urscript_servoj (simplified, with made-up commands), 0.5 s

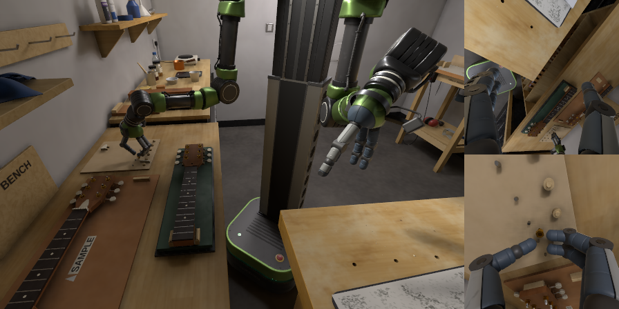R joints 25 0 98 -23 -66 -133, 471 -435 28, 8 5 -100, -40 92 2, 14, tips 0 -16 130, 12 15 131, -12 14 130. L joints 32 -3 141 40 -92 149, 441 323 274, 27 -9 -96, 91 -31 29, 126, tips 0 75 145, 12 -74 147, -12 -74 147. Torso joints 756. Base. Camera 880 360 557, -67 -49 -56, -58 81 -2
right: servoj([0.4383, -0.0064, 1.7147, -0.4075, -1.1504, -2.3257])
right: rq_move(227)
right: set_thumb([0.000, -0.016, 0.130])
right: set_index([0.012, 0.015, 0.131])
right: set_middle([-0.012, 0.014, 0.130])
left: servoj([0.5558, -0.0604, 2.4575, 0.7041, -1.6120, 2.5924])
left: rq_move(0)
left: set_thumb([0.000, 0.075, 0.145])
left: set_index([0.012, -0.074, 0.147])
left: set_middle([-0.012, -0.074, 0.147])
set_torso([0.756])
set_base([0.000, 0.000, 0.0000])

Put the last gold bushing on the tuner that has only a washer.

right: servoj([0.4311, -0.0028, 1.6846, -0.4230, -1.1331, -2.3099])
right: set_index([0.012, 0.016, 0.131])
set_base([0.000, 0.000, -0.0003])
